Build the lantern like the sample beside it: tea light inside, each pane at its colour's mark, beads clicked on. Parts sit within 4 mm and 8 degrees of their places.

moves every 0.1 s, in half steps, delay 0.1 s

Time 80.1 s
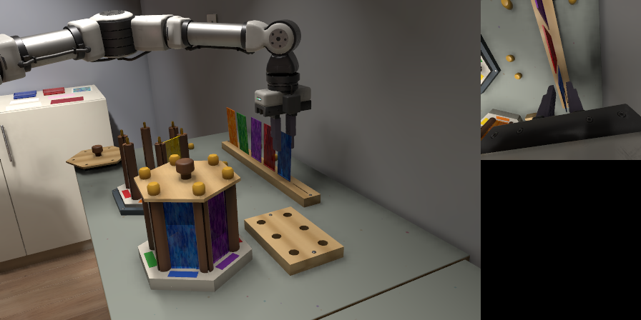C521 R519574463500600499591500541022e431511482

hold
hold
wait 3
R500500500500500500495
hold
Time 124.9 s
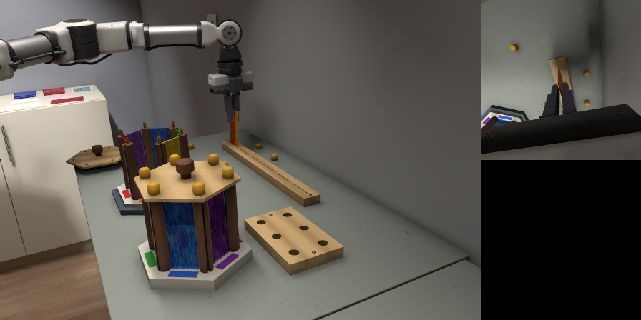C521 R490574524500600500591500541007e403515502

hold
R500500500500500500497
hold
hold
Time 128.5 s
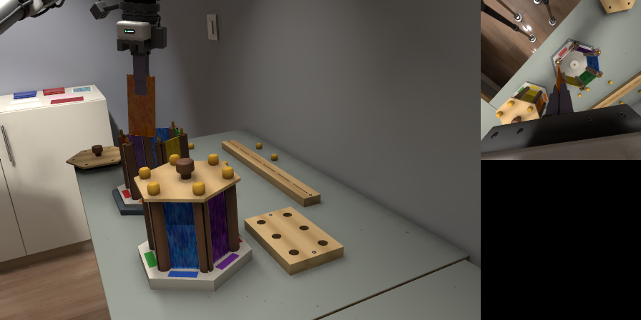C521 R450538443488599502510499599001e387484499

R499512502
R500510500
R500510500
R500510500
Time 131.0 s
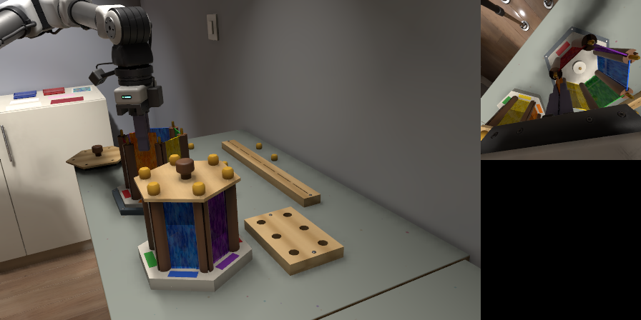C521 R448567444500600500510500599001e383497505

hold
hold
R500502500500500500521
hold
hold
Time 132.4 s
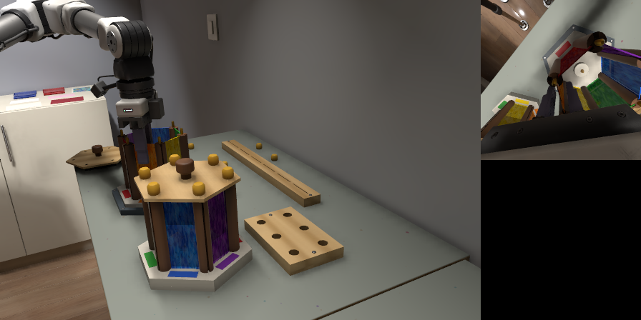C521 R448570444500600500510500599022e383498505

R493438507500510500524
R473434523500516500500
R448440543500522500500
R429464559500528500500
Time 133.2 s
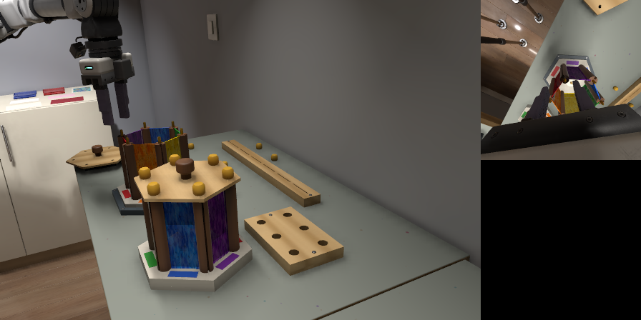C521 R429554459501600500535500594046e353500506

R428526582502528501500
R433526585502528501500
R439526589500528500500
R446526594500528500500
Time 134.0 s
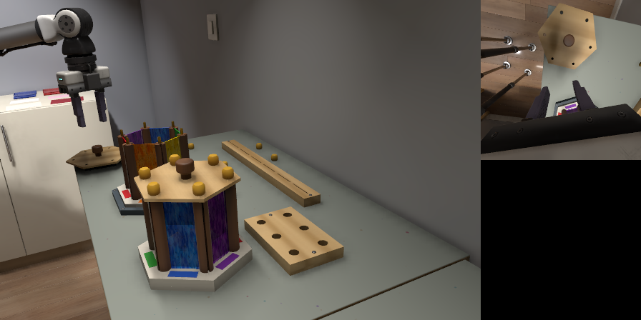C521 R404564495501600500569500572046e315520493

R467556584500526500500
R479562558502522501500
R489558531502516501500e499548494
R498538511e504544498
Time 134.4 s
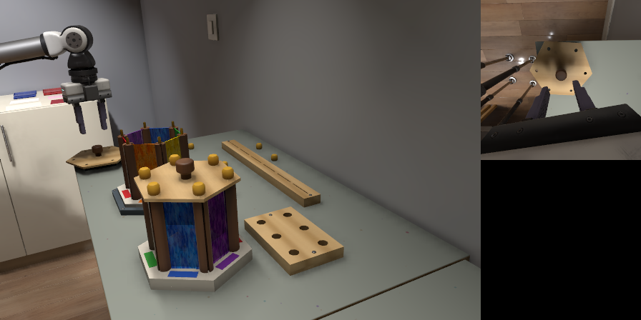C521 R397575512500600499581500559046e311526490

Re503520499
hold
hold
hold
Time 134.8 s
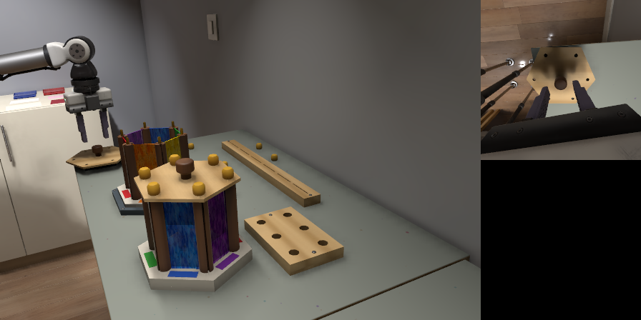C521 R397579513500600500583500556046e311531489

hold
Re503512499
Re504530498
Re507544497
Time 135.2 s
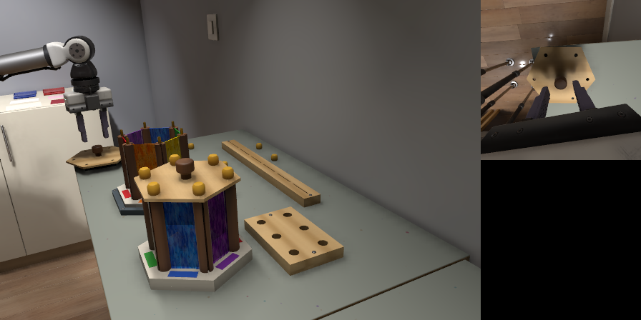C521 R397579513500600500583500556046e312534489

R501502498500502500500e511548498
R501516498e502526497
R501536496e499514494
R499548497502500501500e499530490
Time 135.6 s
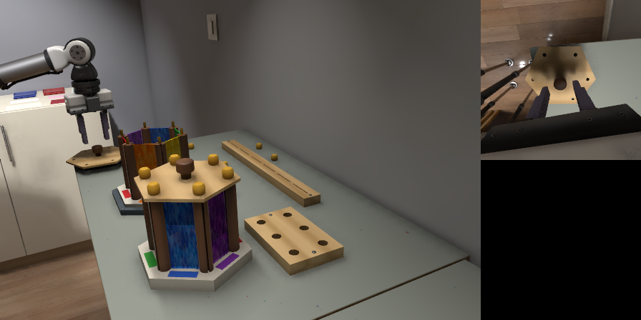C521 R397583513500600500583500555046e312540488

R501548498e504552486
R501532498e505544489
hold
hold
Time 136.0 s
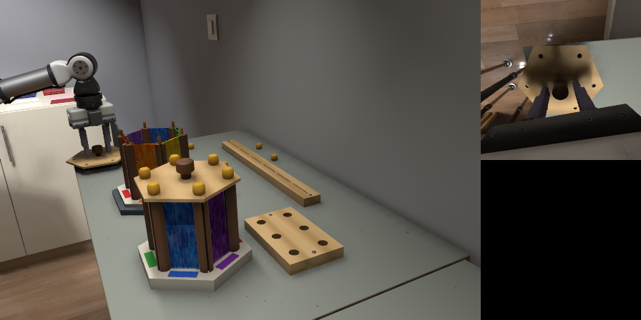C521 R397589512500600500583500555046e313548486

R500500500500500500468
hold
hold
hold
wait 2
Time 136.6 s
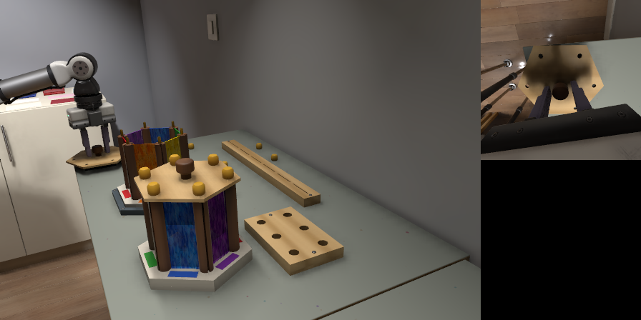C521 R397589512500600500583500555027e313548486

hold
hold
R500470500500504500500e495456511
R504440498500506500500e493412522
R513410487500510500500e499372528
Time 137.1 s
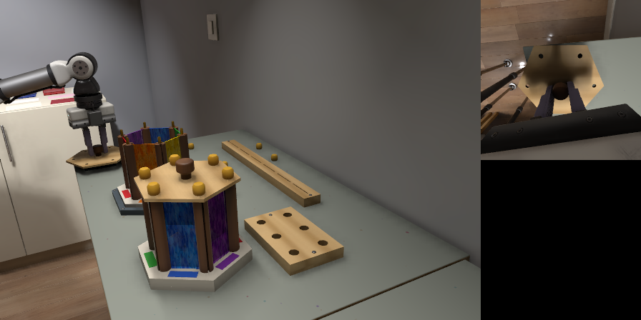C521 R397588512500600500584500555027e313545487

R527400473500514500500e507376526
R542402458500516500500e528406530
R553416444498516499500e544420528
R562428433498516499500e551418528
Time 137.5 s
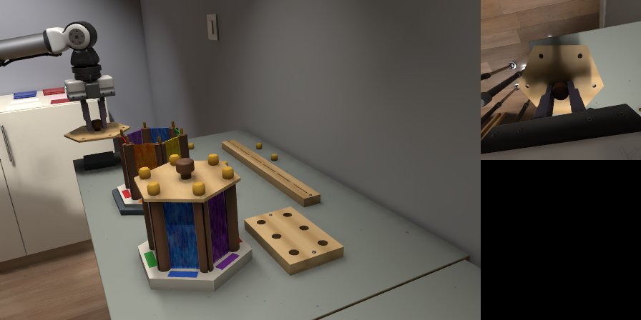C521 R402569507500600501588500547027e315522493

R569440428500516500500e563432531
R575452422500516500500e573454535
R577462419498516499500
R578468417498516499500
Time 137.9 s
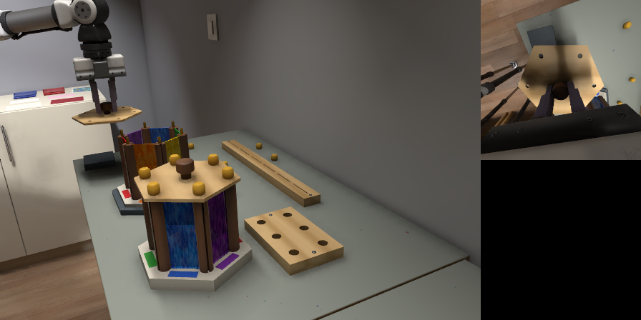C521 R416556492500600501593500536027e328508499

R578472417500516500500
R580474418500514500500
R580478418500514500500
R578488417498516499500
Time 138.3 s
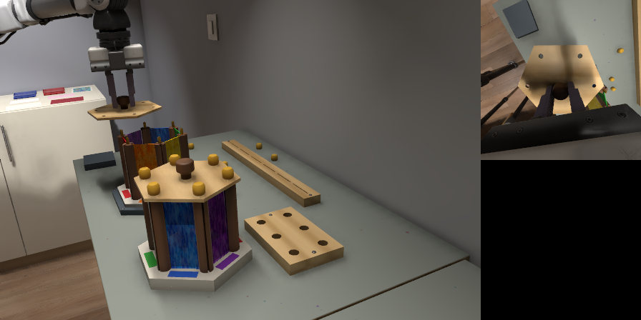C521 R432550475500600501597500525027e349501505

R574502419498516499500
R556526439500514500500
R534544462500510500500
R514534485
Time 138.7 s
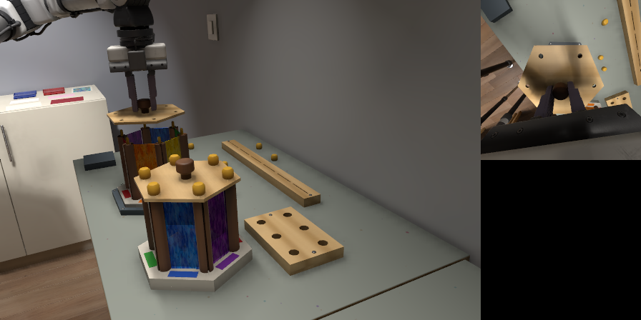C521 R448551459499600501599501514027e374499506

hold
R500500500
hold
hold
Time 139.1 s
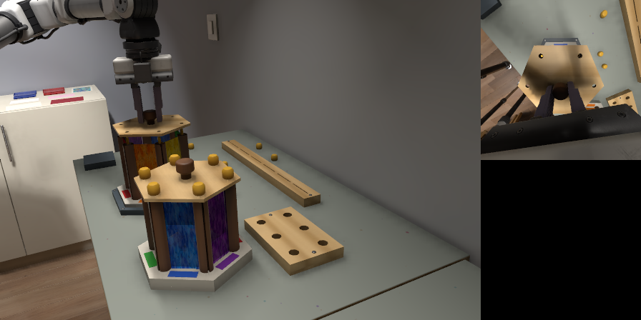C521 R449555458500600500599500513027e374500506

R498502499
R498506499
R498508499
R500508500
R500510500
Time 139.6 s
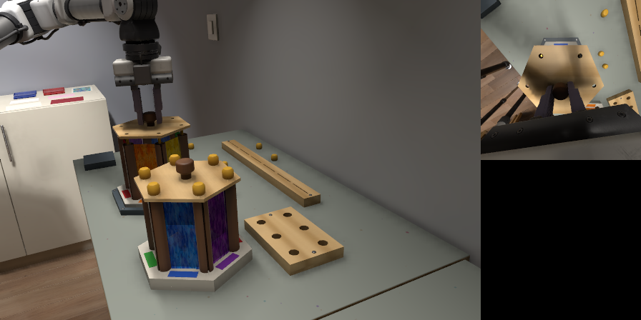C521 R449556457500600500599500513027e374500507

R500510500
R500510500
R500508500
R500510500
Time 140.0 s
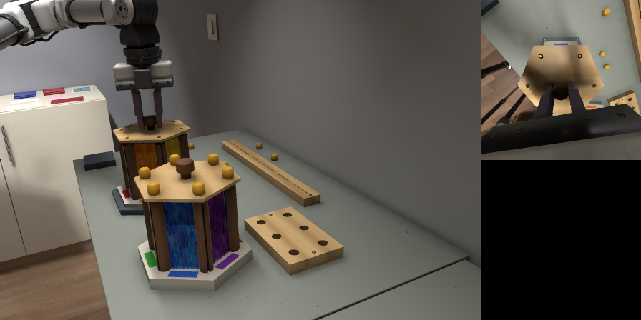C521 R449558457500600500599500513027e374501507

R500508500
R500506500
hold
hold
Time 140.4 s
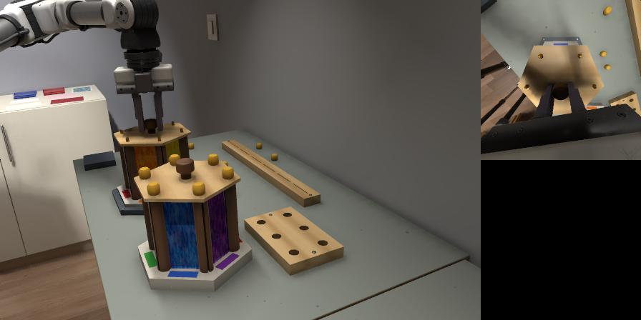C521 R449559457500600500599500513027e374502507

R500500500500500500518
hold
hold
hold
hold
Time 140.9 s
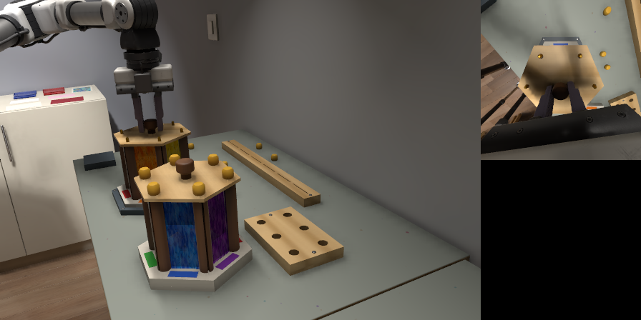C521 R449559457500600500599500513042e374502507

hold
hold
hold
R500482500
R502460504500502500488
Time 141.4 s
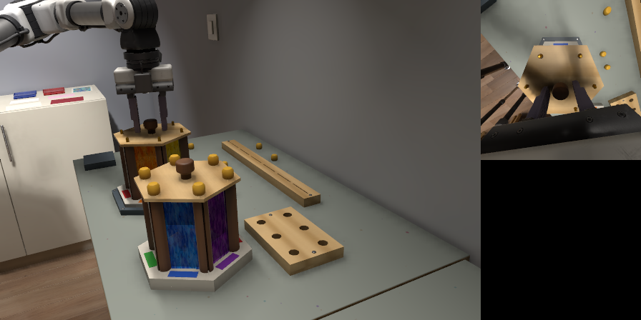C521 R449559457500600500599500513045e374502507

R508440517503510499500
R516436534506518499500
R529460562506522499500
R540494586508524498500
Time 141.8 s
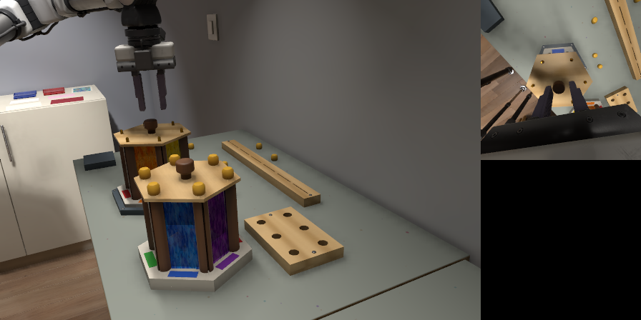C521 R451547462501600503600499504033e374497506

R545524596508524498500
R546538594508524498500
R548546591508524498500
R550548588509526497500
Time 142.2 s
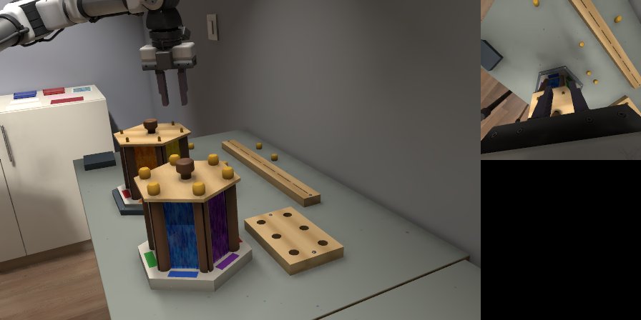C521 R462553484503600508599499485033e375503507

R555550584509526497500
R560550580509526497500
R566550574508524495500
R570550572508524495500
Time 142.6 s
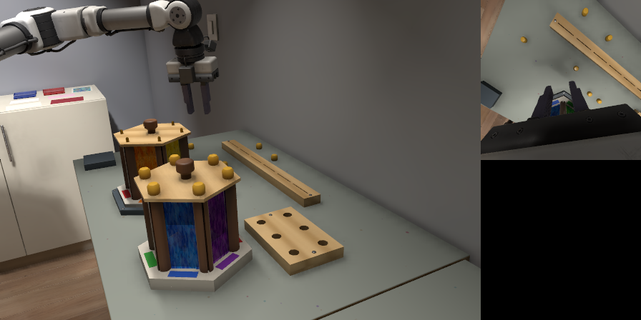C521 R472562498506599512595498469033e380507507

R575548568509526497500
R580548564509526497500
R582548561509526497500
R582550558509524497500
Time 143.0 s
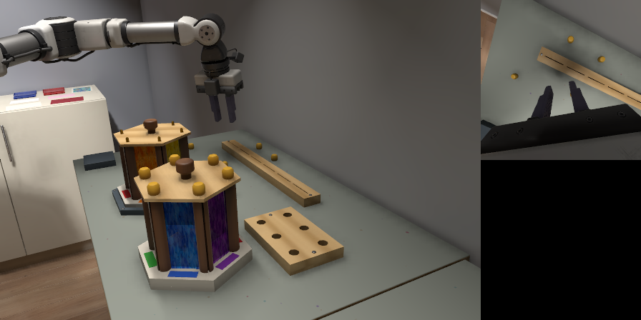C521 R487571512510598516588498453033e390513506

R581554555509524497500
R574560551508524495500
R555560540508520495500
R535554527507514497500
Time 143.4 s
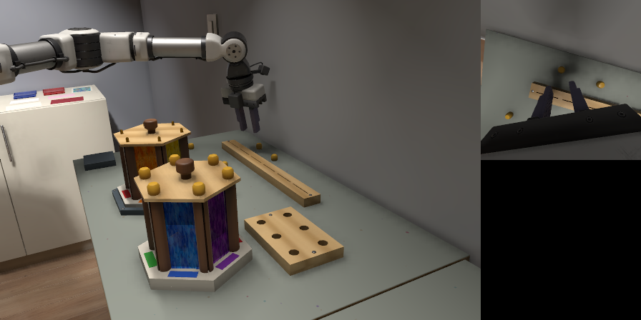C521 R503583524515597518579500439033e404519501

R518534512504508498500
R508514503
hold
hold
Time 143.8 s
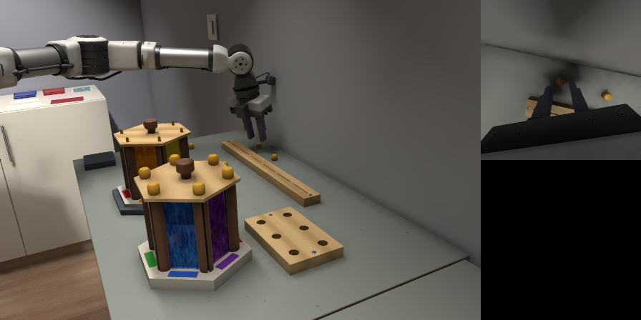C521 R506588526517597520576500435033e408524499

R504512505
R505526510
R507534512
R505530508
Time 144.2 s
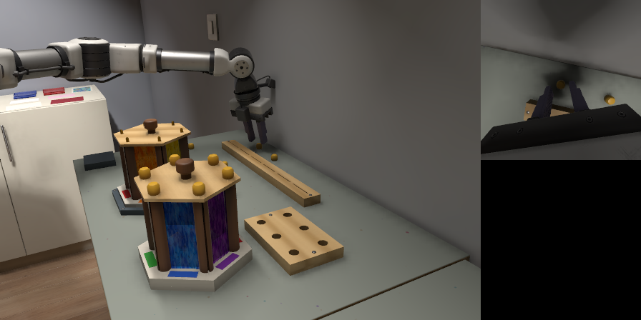C521 R507592528517597520576500435033e409525499

R502518504
R502506501
hold
R500500500500500500468
hold
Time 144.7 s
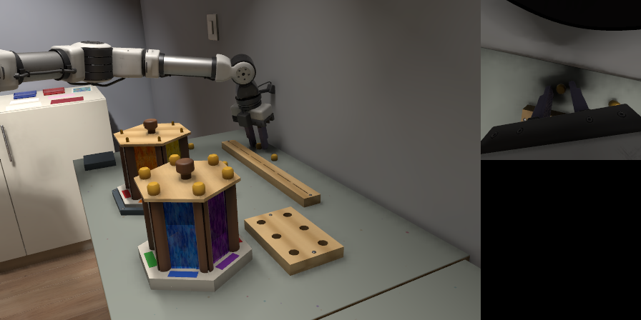C521 R507595528517597520576500435033e411527498

hold
hold
hold
hold
hold
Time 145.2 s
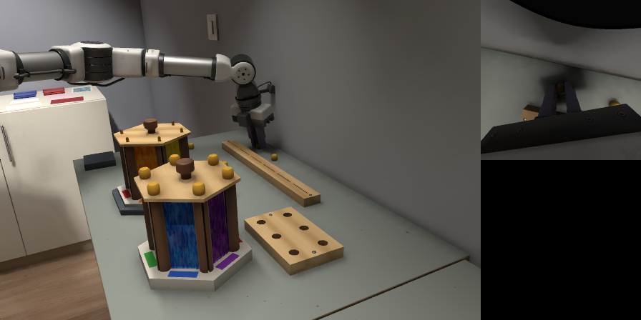C521 R507595528517597520576500435017e410527498

hold
R494476491
R485452483
R470432466
R456430450
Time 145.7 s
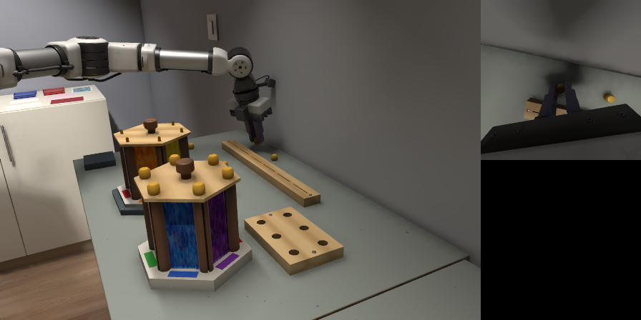C521 R504587525517596520576500435017e406522501

R448434437
R442440431e441468521
R437446428
R437450428
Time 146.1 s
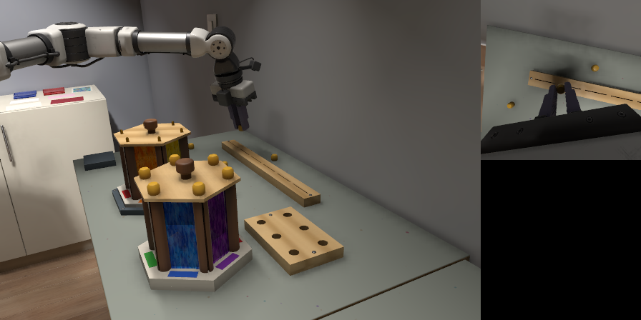C521 R494575513517596520576500435017e396516504

R436452425
R436452425
R436452425
R436452425498498499500
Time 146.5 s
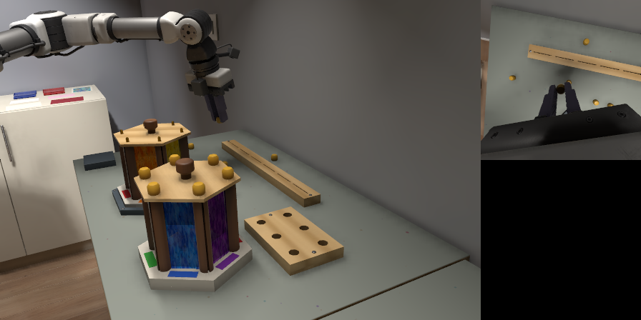C521 R481565498517596521576500435017e385509507

R436452425
R436452425
R436456425
R438464426
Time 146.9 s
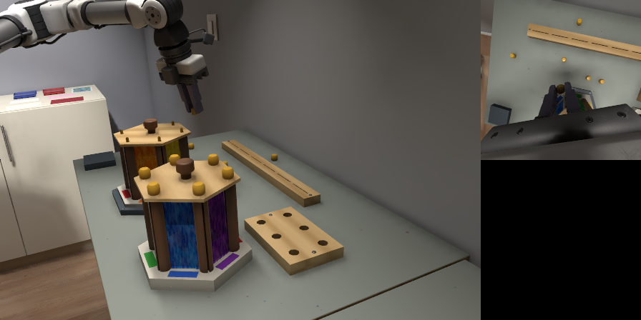C521 R468555482518596521576500435017e376502507

R450490441
R466516461
R484520480
R495510492
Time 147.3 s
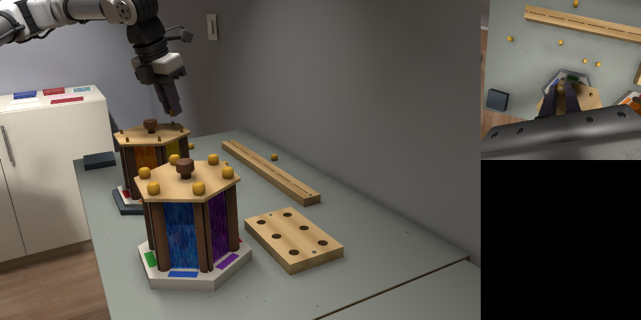C521 R458555472518596520576500435017e372500507

hold
hold
R501504503
R499508502
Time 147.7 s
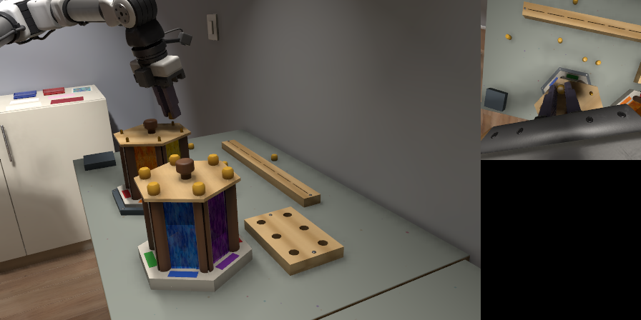C521 R458555471518596520576500435017e372500507

R499510502
R500508500
R500508500
R500508500
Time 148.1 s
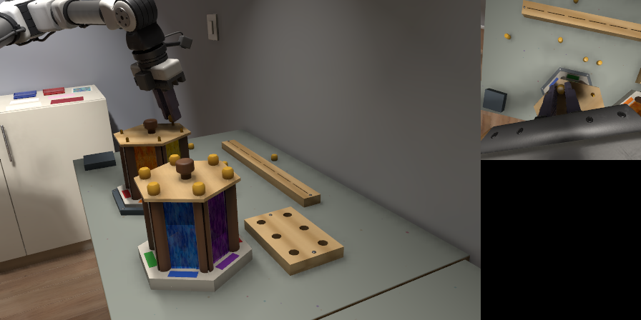C521 R458557472518596520576500435017e372501507

hold
R500502500
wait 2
R500502500
R500506500
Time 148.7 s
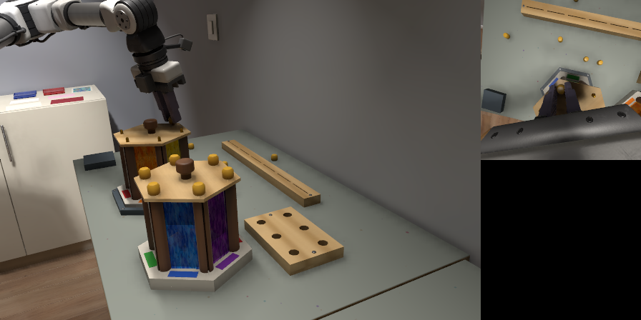C521 R458558472518596520576500435017e372501507

R500510500e502512501
R500512500
R500514500
R500518500
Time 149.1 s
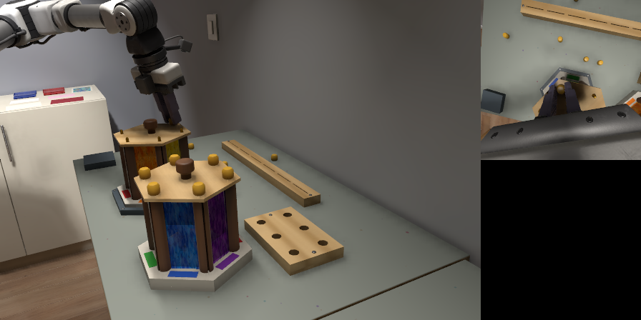C521 R458559472518596520576499435017e372502507

R500522500
R500526500
R502502501
hold
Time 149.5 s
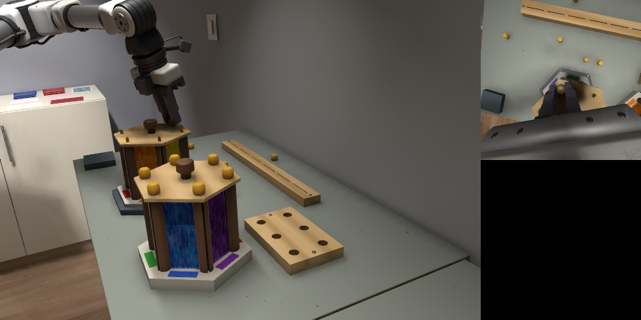C521 R458559471519596521576499435017e372502507

hold
hold
hold
hold
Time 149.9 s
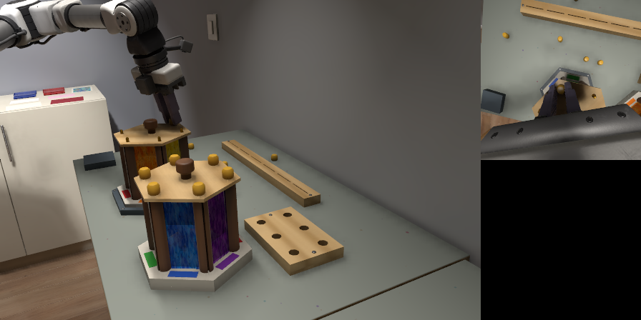C521 R458559472518596520576500435017e372502507

R500500500
hold
hold
hold
R500500500500500500514
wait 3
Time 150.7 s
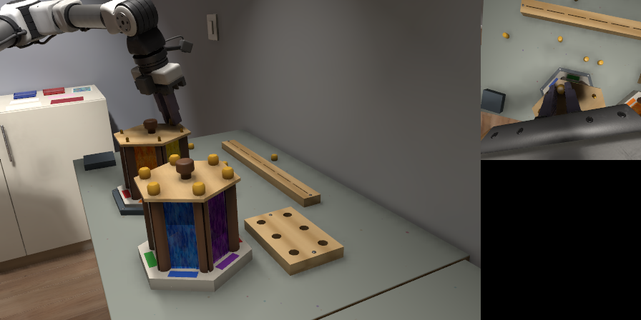C521 R458559472518596520576500435018e372502507

hold
hold
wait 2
R502480501
R510462507
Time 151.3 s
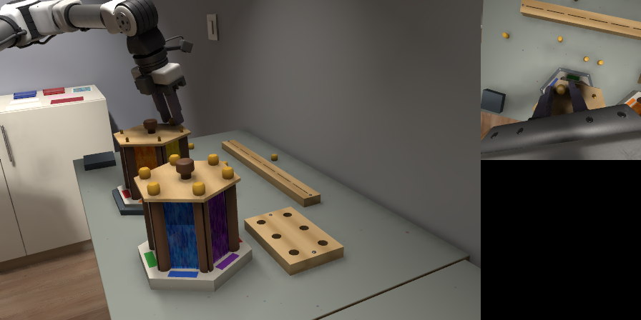C521 R458558472518596520576500435031e372502507

R539466521
R570490536
R588518545
R591540547
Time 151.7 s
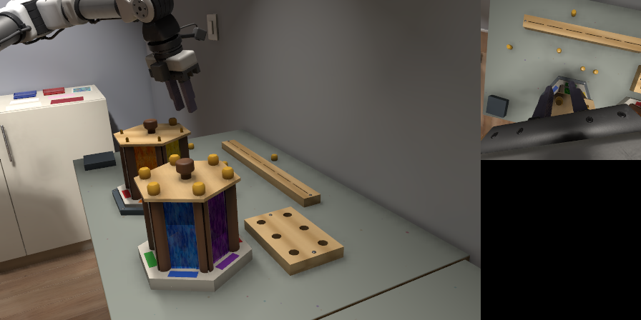C521 R468554477517596520576500435031e377500506

R589552546
R589556546
R588556545
R588556545
